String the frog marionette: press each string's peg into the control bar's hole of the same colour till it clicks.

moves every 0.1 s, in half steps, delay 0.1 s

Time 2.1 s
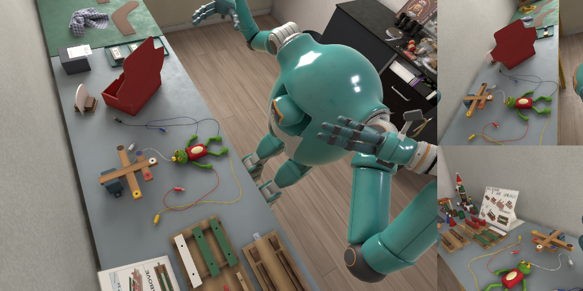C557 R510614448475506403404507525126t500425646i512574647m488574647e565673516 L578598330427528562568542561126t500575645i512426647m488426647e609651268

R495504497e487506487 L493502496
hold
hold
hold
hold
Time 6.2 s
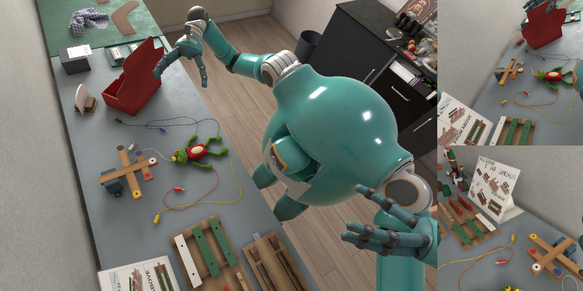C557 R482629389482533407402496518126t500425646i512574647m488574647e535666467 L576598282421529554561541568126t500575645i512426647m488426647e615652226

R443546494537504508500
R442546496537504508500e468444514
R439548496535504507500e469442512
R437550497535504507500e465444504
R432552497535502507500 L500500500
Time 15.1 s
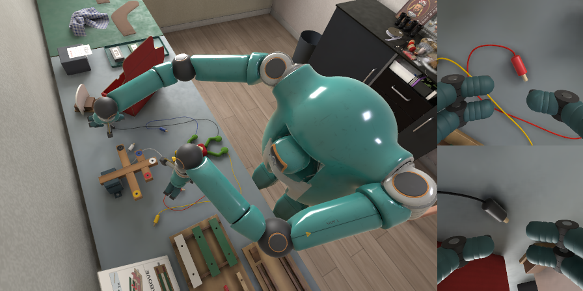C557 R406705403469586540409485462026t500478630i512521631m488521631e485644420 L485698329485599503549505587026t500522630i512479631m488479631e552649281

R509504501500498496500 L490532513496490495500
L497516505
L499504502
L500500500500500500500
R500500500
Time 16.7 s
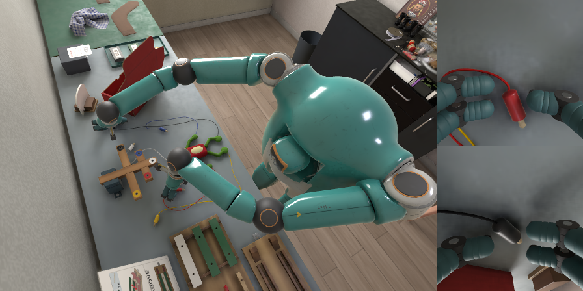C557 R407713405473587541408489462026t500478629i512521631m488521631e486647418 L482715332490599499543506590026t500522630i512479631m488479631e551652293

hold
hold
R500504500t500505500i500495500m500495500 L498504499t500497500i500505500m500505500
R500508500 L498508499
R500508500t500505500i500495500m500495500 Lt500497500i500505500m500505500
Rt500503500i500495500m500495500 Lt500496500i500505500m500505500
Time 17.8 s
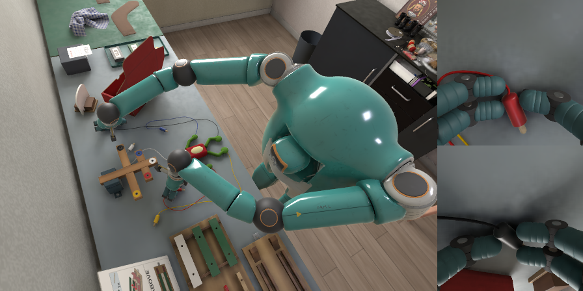C557 R407715405473587540408489462009t500485630i512512630m488511631e486647418 L482716332490599499543505590009t500515630i512489631m488489631e551653293

Rt500502498i500498499m500498498 Lt500493496i500506497m500507497
Rt500509493i500492496m500492495 Lt500487491i500511494m500513493
Rt500514489i500487492m500487492 Lt500485489i500513492m500515491
Rm500490495 Lt500489493i500508496m500513493
Rt500514491i500486492m500492497 Lt500492495i500501500m500512494
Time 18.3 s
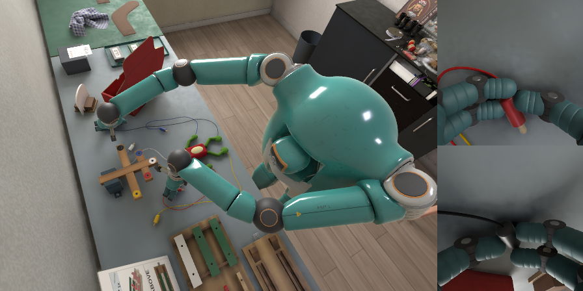C557 R407715405473587540408489462003t500488628i512512630m488504627e486647418 L482716332490599499543505590000t500511628i512500625m488489631e551653293

Rt500512493i500486494m500499502 Lt500494496i500498502m500510495
Rt500510495i500487495m500503505 Lt500496498i500496503m500508497
Rt500507496i500489495m500506505 Lt500498499i500496503m500507497
Rt500505497i500491496m500507505 Lt500499499i500496502m500506497
Rt500503498i500492496m500508505 Lt500499499i500497501m500505497
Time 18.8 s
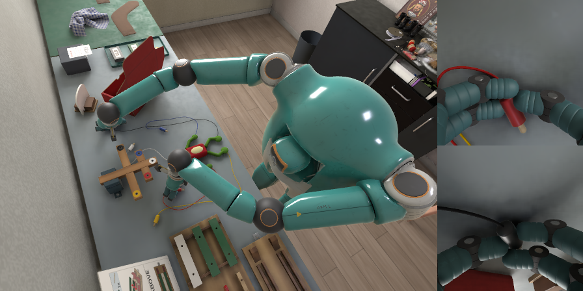C557 R407715405473587540408489462000t500490629i512512631m488501627e486647418 L482716332490599499543506590001t500511629i512498628m488489632e551653293

Rt500501499i500493497 L499502502i500498501m500506498
Rt500500499i500494497 Lt500498500
Ri500495498m500503502 Lm500505498
Lt500498500
Rt500503499i500494497m500499499
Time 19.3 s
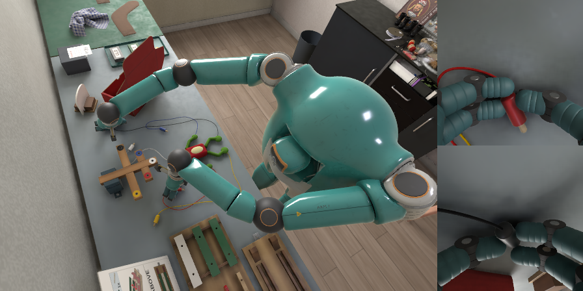C557 R407715405473587540408489462005t500488629i512512630m488508631e486647418 L482716332490599499543506590004t500513630i512495630m488489632e551653294

Rt500504498i500492496m500498498 Lt500498499
Rt500505498m500497498
R500500500i500491496 L500500500502500501500i500499501m500504499e504510498
R502496501500502500500t500506497 L500496500504500505500
R503490499499504502500 L500492500505502510500
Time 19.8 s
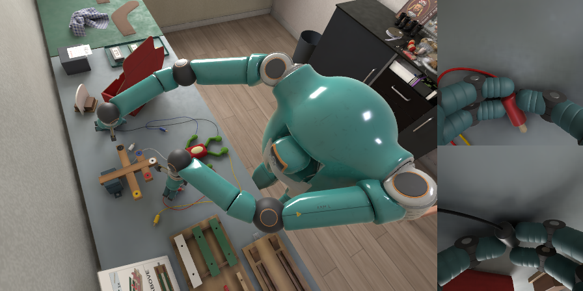C557 R407715405473587541408489463004t500488629i512512630m488506630e486647418 L482716333489599500543505590004t500513630i512495630m488489632e552654292

R505484496497508501500t500504498i500493496m500500501e500502500 L500490500509504517500
R507486492496514500500t500503499i500494497m500502502 L499488502512506523500
R511492490496520500500t500502499 L499488502516508528500
R512492488495524501500i500495497 L496488502516510531500
R513496487493526500500t500501499 L492488505516508531500
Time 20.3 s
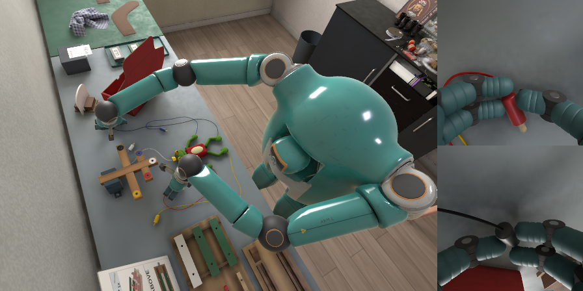C557 R409712404478589541404487475005t500488629i512512631m488507631e485647417 L481712333469594511546505588004t500513630i512494630m488489633e558661279

R514498488493526500500i500496498m500501500 L491486507515508533500
R514500488493526500500t500501500m500499499 L490486505515510533500
R513500489495526501500m500499498 L486486503514510532500
R512500488495526501500 L483484501513510533500
R512500488493526500500t500502499 L481482500513512533500
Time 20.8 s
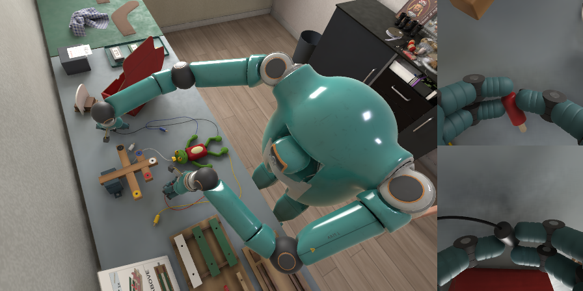C557 R413711400487591540401485501005t500487630i512511631m488507630e485648413 L477708335444578527552508585004t500513630i512494630m488489633e567668269

R514500488493526500500 L479478499512512535500
R514498488493526500500i500495498 L476474497512512535500e529524487
R513498489493524500500i500495497 L475474495511512532500
R513500489493524500500 L474470489508512533500
R514502488493526500500 L470466487508514533500
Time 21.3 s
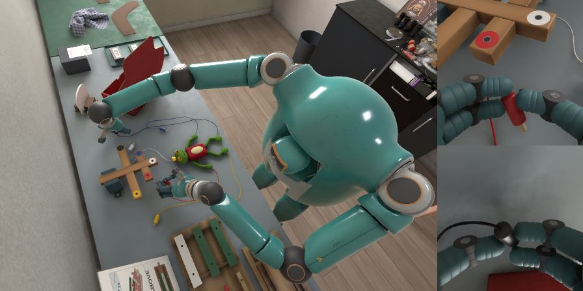C557 R417711397495593535404486525005t500487630i512511631m488507630e485648411 L470701334427554542558517580004t500513630i512494630m488489633e573673265

R514500488493526500500 L469464489508516533500
R513498489493526500500 L467460489508516533500
R513502489493524500500 L468460495507518532500
R511504490494522499500 L467462501505518531500
R509506493496518500500 L467468508506518529500
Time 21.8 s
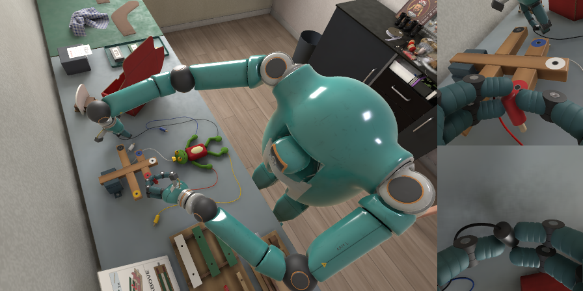C557 R421711393503596529413488548005t500487630i512511631m488507630e485648410 L462689332422527556562531572004t500513630i512494630m488489633e568661259

R506510494497512501500 L472480520505518526500
R504514498497506501500 L477488531504516521500
R503514499 L486498536502512513500
R502510501 L492502528499506509500
L498502515500502504500
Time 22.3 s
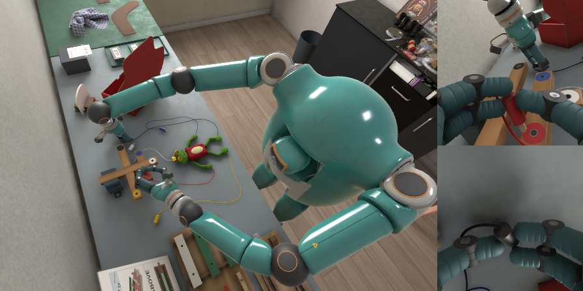C557 R422714392505596527418489556005t500487630i512511631m488507630e485650410 L455685339427510567565542564004t500513630i512494630m488489633e558650266

hold
hold
hold
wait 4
R500502500t500501499i500497498 L501512498499500502500
R500504500t500501500i500499500 L504522498
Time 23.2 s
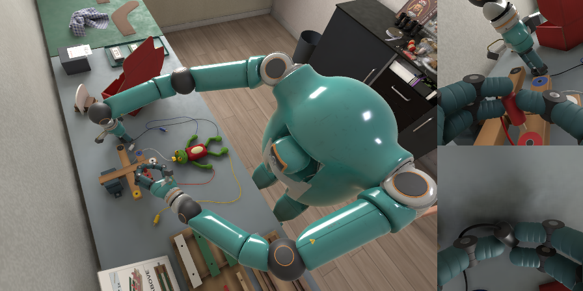C557 R422714392505596527418489555005t500487630i512511631m488507630e485650410 L455686340427509568564543563004t500513630i512494630m488489633e558651267

Rt500499500i500501500m500501500 L503520499499500502500
Rt500497500i500503500m500503500 L500514500
Rt500496500i500504500m500504500 L500514500
R500498500t500494500i500506500m500508500 L502516501
R500492500t500493500i500508500m500512501 L505512496
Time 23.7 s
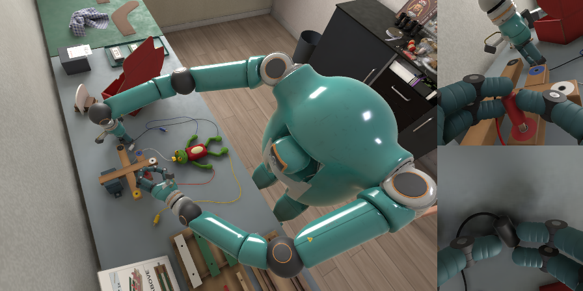C557 R423715392505596527417489555013t500483630i512515631m488510629e485650410 L456691340427509568564544563004t500513630i512494630m488489633e558653269

R500484500 L509508489
R500474500 L508504491
R500468500t500499500 L505504496498500499500
R499476502
hold
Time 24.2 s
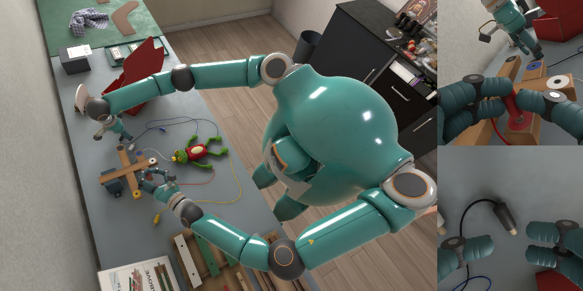C557 R423708392505596527417489555026t500478630i512521631m488520631e485647412 L457691339427509568564544563005t500513630i512494630m488489633e559654267

hold
hold
R499494497497498501500e501506505 L502508497
R499486497492496502500e505506519 L503514495
R504486498488492504500e509504536 L503518495
R505486496483488506500 L504522498
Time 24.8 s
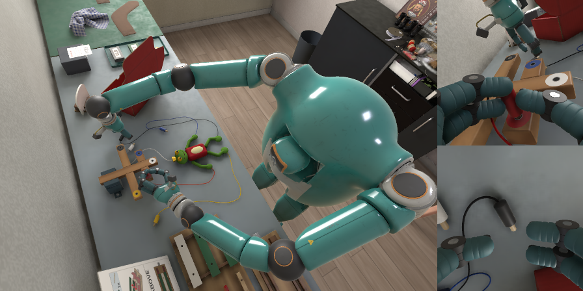C557 R423707392503597523416490554026t500478630i512521631m488521631e485648416 L457692339427509568564544563005t500513630i512493630m488489634e559654267

R508494491477484507500 L504526498
R510500487473484510500 L505530496
R510504483475482511500 L502526497
R512512479475482511500 L502528497
R515516474475482511500
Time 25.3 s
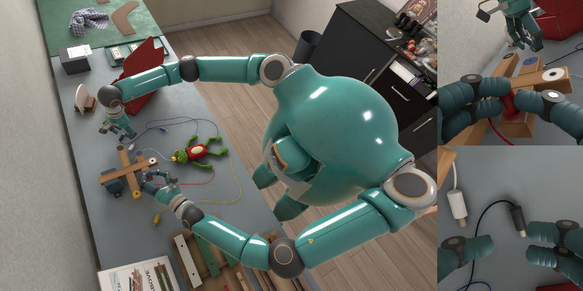C557 R425705388493600504410492543026t500478630i512521631m488521631e490650428 L458694338427508568564544563005t500512629i512492631m488487634e559655268

R516518470475480511500 Lt500499500i500499500m500504496
R515514467476480513500 Li500499500m500505495
R516510465478480513500 Li500499500m500506495
R512506468481482512500 Lm500508494
R508504472484484511500 Lm500509493
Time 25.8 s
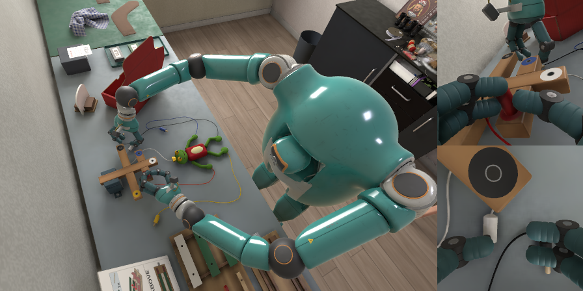C557 R430709379481596479404487527026t500478630i512521631m488521631e498656439 L458694339427508568564545563006t500511629i512490630m488485634e559656268

R505506480489488507500 Lm500510493
R503506488492492505500 Lm500511492
R499504495 Lm500512492
Lm500513491
Li500500502m500514491
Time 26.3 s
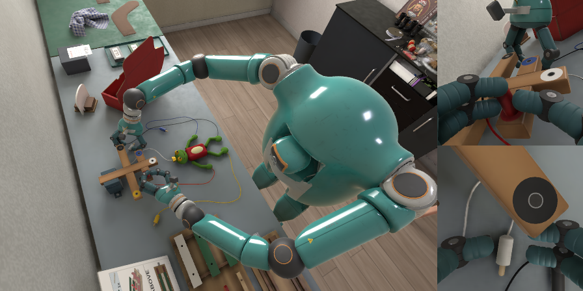C557 R431710375478593470403484520026t500478630i512521631m488521631e499658441 L458694339427508568564545563006t500511629i512490629m488485633e559656268

Lm500515490
hold
Li500500503m500516489
R496502500 Lm500517488
hold
R497502498 Lm500518487
Lt500499500i500499504m500518487
Lm500519486
Li500498504
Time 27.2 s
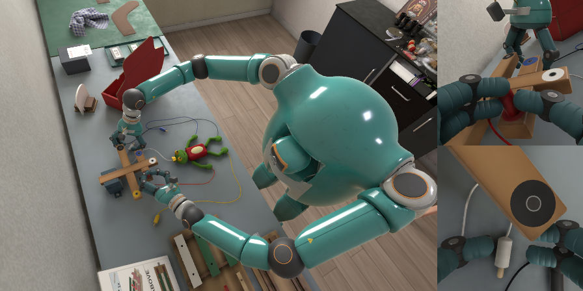C557 R430710375478593470403484520026t500478630i512521631m488521631e499658440 L458694339427507568564545563005t500512630i512492630m488487633e559655268

R497506501t500506500i500495500m500495500e504510498 Lm500520485
R498516499 Lt500498500i500497504m500520484
R501520498t500506500i500495500m500495500
R498516499i500495500m500495500 Li500496504m500521483
R498512499t500502500i500495500m500495500 Lt500497499
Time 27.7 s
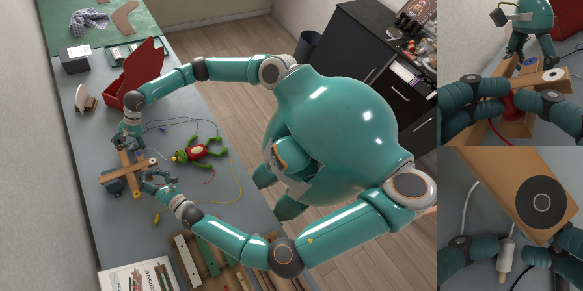C557 R431714375478593470403484520015t500484630i512516631m488515631e500660440 L458694339427507568564545563005t500512631i512492630m488487633e559655268

R498506499t500502500i500495500m500495500 Li500495505m500522482
Rt500503500i500495500m500496500 Lt500497498m500522481
Rt500504500
Rt500500499i500499499 Li500494505m500523480
Rt500506495i500495496m500494496 Lt500496497m500523479
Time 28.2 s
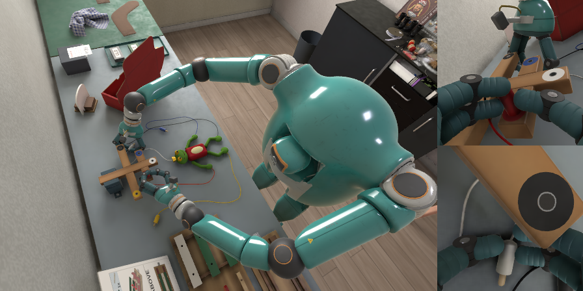C557 R431714375478593470403484520007t500486630i512510631m488511631e500661439 L458694339427507568564545563005t500512631i512492630m488487633e559655268

Rt500512491i500490494m500488493
Rt500514490i500489494m500487492 Li500493506m500524478
Rt500513492
R503498502497498501500t500511494i500497500m500486493 L503524495t500505498i500483505m500517480
R514490508493498500500t500508496i500501502m500487493 L502516497499500497500t500510497i500477505m500512482
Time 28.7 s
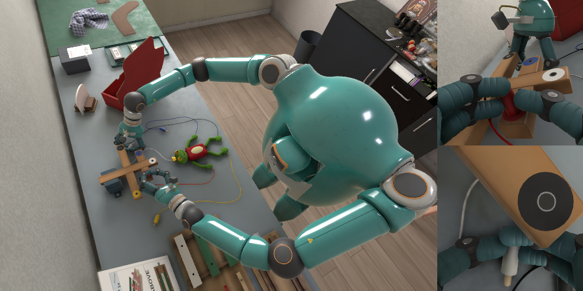C557 R431714375478592469403483520001t500489628i512500625m488513632e501661440 L458694339427508568564545563005t500512630i512492629m488487633e559655268

R526486515485500502500t500505498i500503503m500489494 L502510497t500511498i500474505m500511483
R540482519478500506500t500503499i500504503m500490495 L503502495500500500500t500508500i500473505m500510485
R560478524473500507500t500502499i500505502m500491495 L502488501t500503501i500493499m500497500
R579476528467500508500t500501499i500504502m500493496e590506584 L501486503i500507497m500488508
R589476527465500512500t500501499i500504502m500494497e606514580 L503484499504500500500t500500501i500511497m500486510
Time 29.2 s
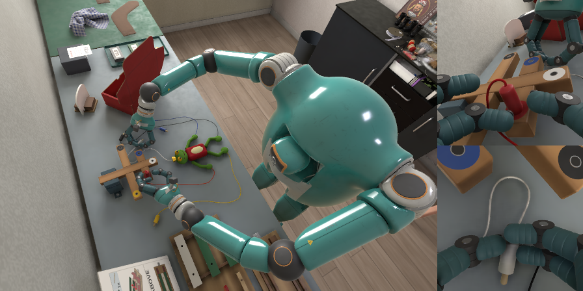C557 R444708380472582450404482523004t500487630i512505629m488511631e516660458 L458693338428507568564545563024t500523629i512470633m488492621e559655267

R594472519464502513500t500501499e614516571 L507480492512504500500i500509498m500488509
R592468506466502514500m500496498e613520553 L511474486520506498500m500492506
R584464492467502515500e608528534 L513460482527508498500
R571460475468502518500i500501500 L512454479534510497500
R554458456469504521500m500496498 L512456477537510497500
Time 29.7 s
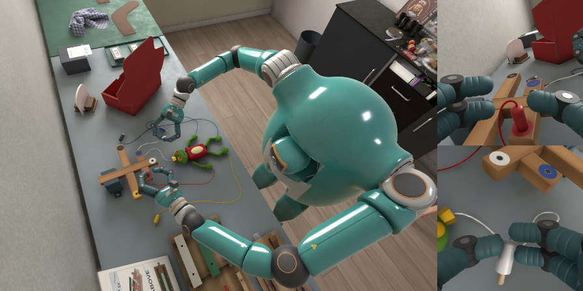C557 R468697378460558429408475531006t500486631i512507630m488510631e545667471 L461683335432493573568530567026t500523629i512479631m488479630e560652263

R533456438471504522500t500503498 L510456476537508497500
R511456423472502523500i500499500 L509456473536508494500
R487460413474500524500t500504497i500499499m500495497 L506460474537508492500
R466466412476500525500i500498499 L505462475537506492500
R454478428478502522500 L504464474536506491500
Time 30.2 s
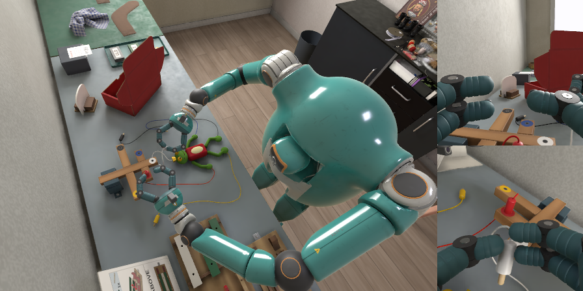C557 R468686357449527418416464540005t500486630i512507629m488511631e548684457 L463670328436472571574502567026t500523629i512479631m488479630e562652260

R450490451480500521500m500494497 L504464474535506488500
R455500473485498517500t500505498 L502468473536504487500
R467506497490500513500 L501472475536502487500
R481508508t500504498 L499472474534502486500
R493504508499502502500 L501474475535502484500
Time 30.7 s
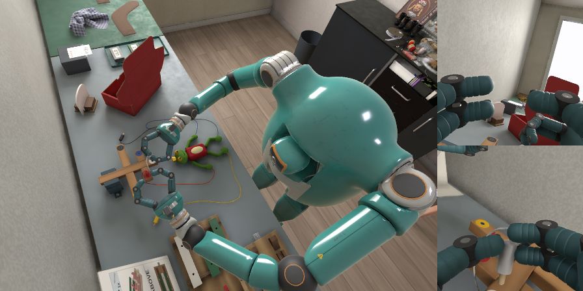C557 R457684351446510416421458545005t500487631i512506629m488511631e538682455 L464660320434457562575472560026t500523629i512479631m488479630e564653257

R499502502i500501500m500495497 L499478474534500483500
R500502500500500500500t500503498m500495498 L499484478529498482500
L500486481524498487500
L499492486519500488500
L498496492511500493500
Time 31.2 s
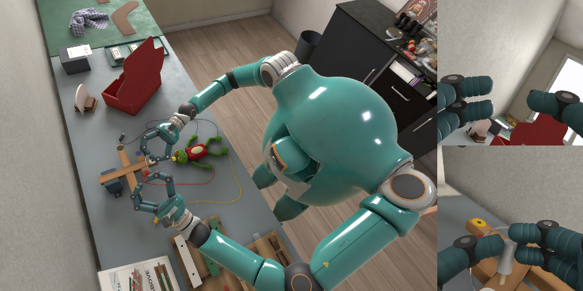C557 R457684352446510416422458546005t500486630i512507629m488511631e538682455 L463655314427453550568446550026t500523629i512479631m488479630e568655254

hold
hold
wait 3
R503502499
hold
R502500501
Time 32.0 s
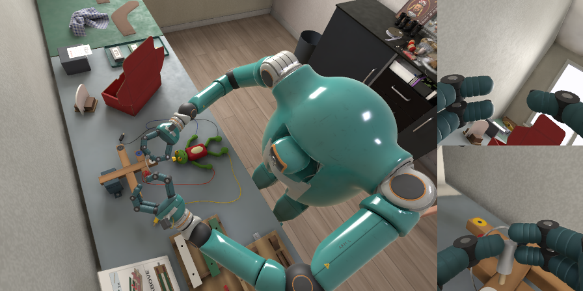C557 R457685352446510416422458546005t500486630i512507629m488511631e539682455 L463655314427453549568445549026t500523629i512479631m488479630e568655254

hold
hold
R500508500495504492500
R497516501489508487500
R497520501489508484500
R497518501490508485500
